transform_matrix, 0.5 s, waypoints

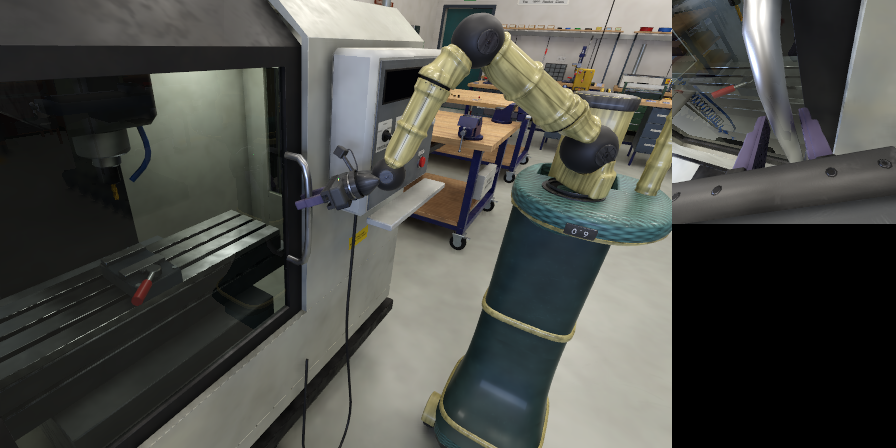R 447 -546 1095, 34 -84 -42, -93 -37 0, 35. Camera 1096 -22 1466, -74 -49 -46, -57 82 4
matrix: 0.159 -0.928 0.338 0.447 -0.393 -0.373 -0.840 -0.546 0.906 0.000 -0.424 1.095; gripper: 0.035

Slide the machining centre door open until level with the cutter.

matrix: 0.159 -0.928 0.337 0.457 -0.394 -0.373 -0.840 -0.554 0.905 0.001 -0.425 1.092; gripper: 0.000
